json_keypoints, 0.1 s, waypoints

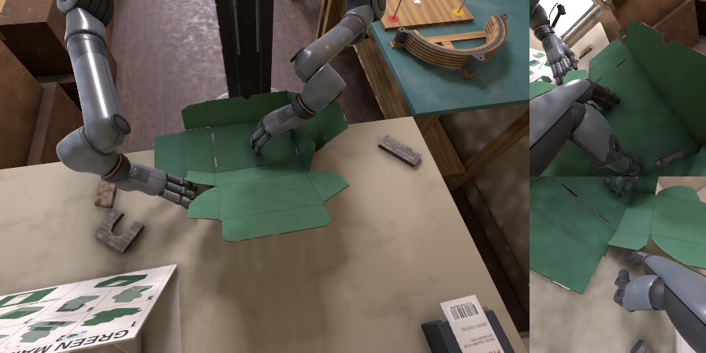R 628 -348 818, 8 -18 -98, 19 97 -16, 50, tips 35 81 93, 33 142 97, 6 153 101, -22 144 97. L 516 -15 817, 0 -3 -100, -7 100 -3, 93, tips 17 7 123, 29 -102 125, 6 -103 125, -18 -103 121. Base. Camera 986 -140 1520, -45 9 -89, 19 98 1
{"right": {"points": [618.9, -327.1, 935.3, 621.5, -381.9, 823.1, 634.9, -314.2, 812.1], "thumb": [34.9, 81.1, 92.9], "index": [33.3, 142.2, 97.2], "middle": [5.6, 152.7, 101.3], "ring": [-21.9, 144.2, 97.0]}, "left": {"points": [515.3, -12.0, 937.4, 511.9, 41.0, 816.0, 519.5, -71.5, 819.0], "thumb": [17.2, 6.9, 122.9], "index": [28.7, -102.3, 124.5], "middle": [5.6, -102.6, 124.9], "ring": [-17.6, -102.7, 121.2]}, "base": [0.0, 0.0, 0.000]}

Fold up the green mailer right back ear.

{"right": {"points": [592.8, -313.8, 974.7, 586.0, -368.2, 862.3, 600.7, -300.6, 850.6], "thumb": [34.9, 81.2, 92.2], "index": [33.3, 144.2, 94.2], "ring": [-21.8, 144.3, 97.0]}, "left": {"points": [516.5, -13.9, 927.7, 511.3, 40.8, 807.3, 519.3, -70.5, 808.1], "thumb": [18.1, 4.9, 122.7], "index": [28.6, -102.5, 124.2], "middle": [5.6, -106.5, 125.7], "ring": [-17.2, -102.7, 121.2]}, "base": [0.2, 0.0, 0.001]}
